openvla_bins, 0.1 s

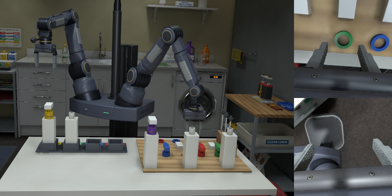R -564 -182 1958, -5 97 22, -91 -13 39, 110. L 242 180 1854, -5 97 22, -99 -2 -12, 57. Base. Camera 635, 5 -97 -22

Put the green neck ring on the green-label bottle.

128 128 128 128 128 128 255 126 128 128 128 128 128 131 128 128 128
